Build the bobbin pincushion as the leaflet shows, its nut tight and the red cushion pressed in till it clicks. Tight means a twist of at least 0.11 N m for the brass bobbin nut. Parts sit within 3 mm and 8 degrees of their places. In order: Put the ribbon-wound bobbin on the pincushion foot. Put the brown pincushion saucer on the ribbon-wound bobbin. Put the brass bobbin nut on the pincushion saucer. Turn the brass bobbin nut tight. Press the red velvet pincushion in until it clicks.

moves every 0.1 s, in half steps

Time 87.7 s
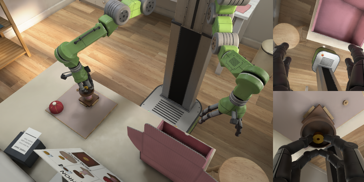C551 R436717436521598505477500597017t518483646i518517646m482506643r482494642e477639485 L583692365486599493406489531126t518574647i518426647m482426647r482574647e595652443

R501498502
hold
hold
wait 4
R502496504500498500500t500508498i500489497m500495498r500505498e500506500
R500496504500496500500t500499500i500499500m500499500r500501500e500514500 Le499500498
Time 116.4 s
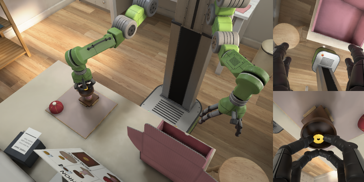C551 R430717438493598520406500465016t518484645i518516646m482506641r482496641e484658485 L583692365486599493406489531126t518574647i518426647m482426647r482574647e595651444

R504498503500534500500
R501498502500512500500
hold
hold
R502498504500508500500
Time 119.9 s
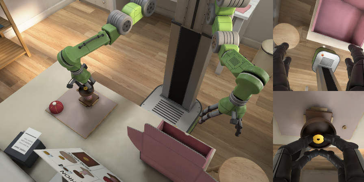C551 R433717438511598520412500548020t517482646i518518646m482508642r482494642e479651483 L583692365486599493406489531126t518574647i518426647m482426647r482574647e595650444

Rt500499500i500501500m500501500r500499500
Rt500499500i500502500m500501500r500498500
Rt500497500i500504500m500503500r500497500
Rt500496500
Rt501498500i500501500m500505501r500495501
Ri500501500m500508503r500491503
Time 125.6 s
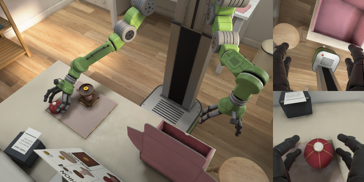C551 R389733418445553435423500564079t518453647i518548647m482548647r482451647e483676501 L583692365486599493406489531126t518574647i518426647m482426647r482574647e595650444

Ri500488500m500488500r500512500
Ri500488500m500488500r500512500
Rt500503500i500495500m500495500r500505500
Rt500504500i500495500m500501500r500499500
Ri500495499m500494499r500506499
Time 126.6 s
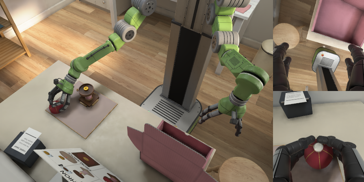C551 R389732418445553435423500564018t518479644i518513642m482540647r482460647e483676501 L583692365486599493406489531126t518574647i518426647m482426647r482574647e595650444

R504458503i500532509m500492500r500509500
R511430504500498500500i500512502m500490500r500511500
R524412509500496500500m500488500r500513500
R543414515500492500500m500487499r500514499
R561428522500490500500m500485498r500514498e549516532
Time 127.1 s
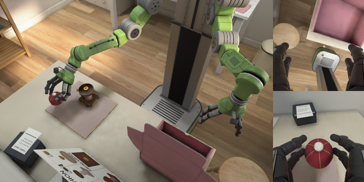C551 R396713421448553433421500561051t518467646i518534647m482540648r482461648e490677506 L583692365486599493406489531126t518574647i518426647m482426647r482574647e595650444

R575444527500492500500m500484498r500515498e557520537
R579460527500492500500m500483497r500516497
R577472523498492501500m500482497r500517497
R570486522497492499500m500481497r500519497
R558496519499494498500m500480496r500520496
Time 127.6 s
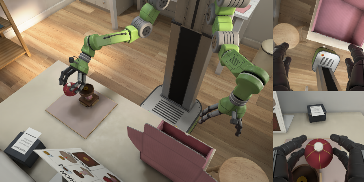C551 R415705428452553430417500556051t518467646i518534647m482540647r482461647e506681517 L583692365486599493406489531126t518574647i518426647m482426647r482574647e595650443

R544502514500496500500m500479496r500521496
R531504510m500478496r500522496
R519506507500498500500m500477495r500523495
Rm500476495r500524495
Rm500475494r500525494
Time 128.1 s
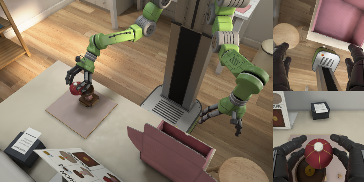C551 R421706429453553429417500555051t518467646i518534647m482539647r482461647e511681520 L583692365486599493406489531126t518574647i518426647m482426647r482574647e595650443

Rm500474494
Rm500473493r500526493
R504498503m500472493r500528493
R509498505m500471493
R512500506m500471493r500530493
R512500506m500470492r500531492
R512498506m500469492r500532492
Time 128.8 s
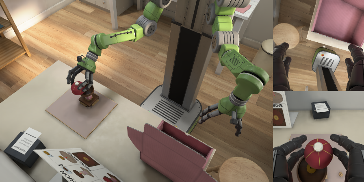C551 R423707430453553429416500555051t518467646i518534647m482539647r482461647e513682522 L583692365486599493406489531126t518574647i518426647m482426647r482574647e595650443

R512500506m500468492r500533491
R510500506m500467491r500534491
R510500506
R512498506m500466490r500536490
R512500507m500465490
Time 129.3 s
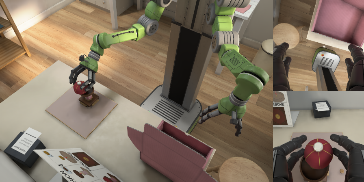C551 R426707431453553429416500555051t518467646i518534647m482539647r482461647e515682523 L583692365486599493406489531126t518574647i518426647m482426647r482574647e595650443

R511500508m500464490r500537489
R510500506m500463489r500538488
R512500506r500539488
R512500506m500462488r500540487
R510500506m500461488r500541487
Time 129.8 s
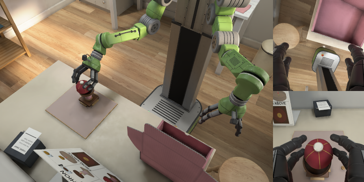C551 R429707432453553429416500555051t518467646i518534647m482539647r482461647e518682525 L583692365486599493406489531126t518574647i518426647m482426647r482574647e595650443

R510502506m500460487
R510504506m500459487r500542486
R510506506r500543486
R506506504498500501500m500458486
R504508503
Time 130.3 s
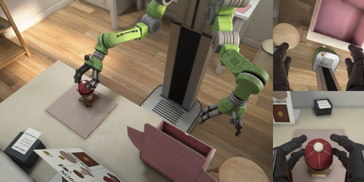C551 R431708434453552429416500555051t518467646i518534647m482538647r482461647e520682527 L583692365486599493406489531126t518574647i518426647m482426647r482574647e595650443

R501510502
R501512502
R501510502
R501508502
R501506502
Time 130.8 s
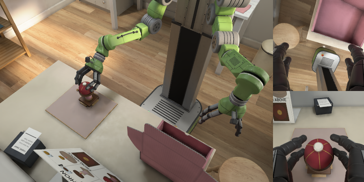C551 R431711434453552429416500555051t518467646i518534647m482538647r482461647e520682527 L583692365486599493406489531126t518574647i518426647m482426647r482574647e595650443

hold
R501502502
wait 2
R501506502
R501512502
R501518502
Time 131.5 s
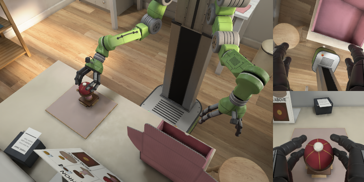C551 R431712433453552429416500555051t518467646i518534647m482538647r482461647e520682527 L583692365486599493406489531126t518574647i518426647m482426647r482574647e595650443

R501522502
R502526504
R501532502
R501534502
R502536504
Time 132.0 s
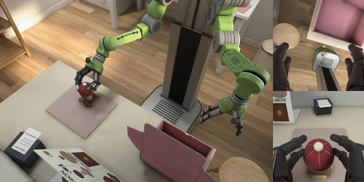C551 R431712433452550428417500555051t518467646i518534647m482538646r482461646e520683527 L583691365486599493406489531126t518574647i518426647m482426647r482574647e595651443

hold
hold
R501524502t500495500i500504500m500462488r500539488
R501514502
R501506502
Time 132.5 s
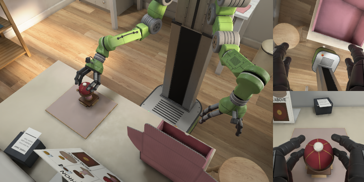C551 R431712434453551428417500555058t518463646i518537647m482538647r482461647e520683527 L583692365486599493406489531126t518574647i518426647m482426647r482574647e595651443

R501498502
R501494502
R501492502
R501490502
hold
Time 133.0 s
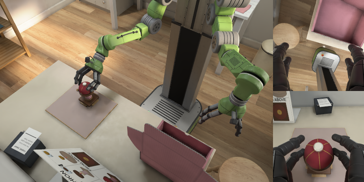C551 R431711433453552429416500555059t518462646i518537646m482538647r482461647e520682527 L583691365486599493406489531126t518574647i518426647m482426647r482574647e595651443

hold
hold
R501502502t500497500i500503500m500464489r500536489
R501506502t500491500i500509500m500470492r500531492
Rt500489500i500511500m500474494r500527494
R501500502i500509500m500476495r500525495
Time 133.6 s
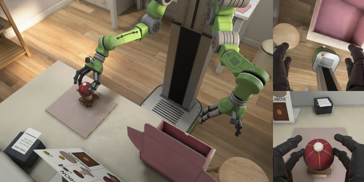C551 R431712433453552429416500555074t518454646i518545647m482539647r482461647e520682527 L583691365486599493406489531126t518574647i518426647m482426647r482574647e595650443

Rm500478496r500523495
Rm500480496r500521496
Rm500482497r500519497
Ri500499500r500518497
Rt500498500i500502500m500487498r500513498
Rm500489499r500511499
Rm500491499r500509499
Rm500494500r500506500
Rm500496500r500504500
Rm500498500r500502500
Rm500500501r500500499
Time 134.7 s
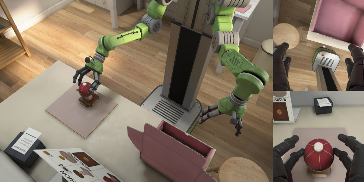C551 R431712434453552429416500555085t518449646i518551647m482541647r482460647e520682527 L583692365486599493406489531126t518574647i518426647m482426647r482574647e595650443

Rm500502500r500498500
Rm500504500r500496500
Rm500505499r500495500
Rm500507499r500493500
Rm500507500r500493500
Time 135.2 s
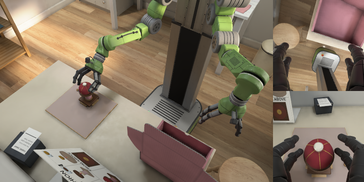C551 R431712433453552429416500555086t518449646i518551647m482546647r482454647e520682527 L583692365486599493406489531126t518574647i518426647m482426647r482574647e595650443

Rm500505500
Rr500497500
hold
R501492502
R502468504
R503444505
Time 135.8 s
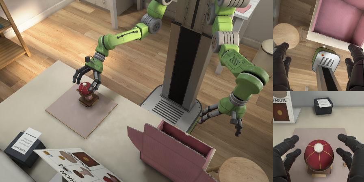C551 R431709434453552429416500555086t518449646i518551647m482551647r482449647e520682527 L583692365486599493406489531126t518574647i518426647m482426647r482574647e595650443

R502428504
R501424502
R500430500
R499446498
R499462498
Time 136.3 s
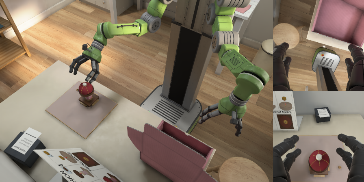C551 R431693434453552429417500555086t518449646i518551647m482551647r482449647e518679526 L583692365486599493406489531126t518574647i518426647m482426647r482574647e595650443

R498474501
R501488502
hold
R501498502
hold
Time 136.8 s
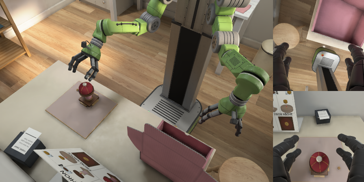C551 R431688433453552429416500555086t518449646i518551647m482551647r482449647e517678525 L583692365486599493406489531126t518574647i518426647m482426647r482574647e595650443

hold
hold
hold
hold
hold
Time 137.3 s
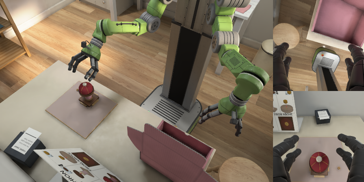C551 R431688433453552429416500555086t518449646i518551647m482551647r482449647e517678525 L583692365486599493406489531126t518574647i518426647m482426647r482574647e595650443

done
